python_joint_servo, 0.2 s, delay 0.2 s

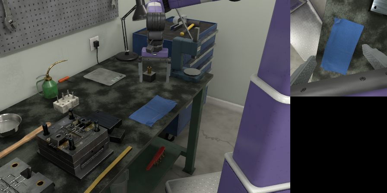R joints -45 75 -99 121 -107 90 5, 219 397 201, 0 0 -100, 30 95 0, 109. Torso joints 608. Camera -808 672 734, 84 -19 -51, -22 -98 1
arm.servo_j([-0.792, 1.307, -1.727, 2.110, -1.873, 1.576, 0.081])
arm.gripper.move(0.109)
torso.move(0.608)

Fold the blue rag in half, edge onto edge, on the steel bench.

arm.servo_j([-0.812, 1.222, -1.756, 2.030, -1.958, 1.565, 0.363])
arm.gripper.move(0.029)
